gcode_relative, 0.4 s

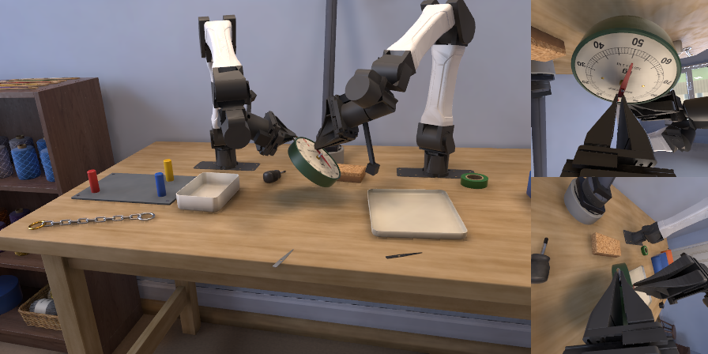R 212 -60 144, -47 74 -48, 2 56 83, 6. L 248 16 128, -29 -86 -41, 83 -45 34, 7. Camera 1238 168 429, -90 -26 -35, -26 96 -6

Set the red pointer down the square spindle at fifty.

T1 G91 G1 X0.0 Y0.0 Z0.0 A-0.1 B-0.2 C0.0 S0.0
T2 G91 G1 X-0.8 Y-4.6 Z-7.5 A-2.3 B0.1 C-0.8 S0.0
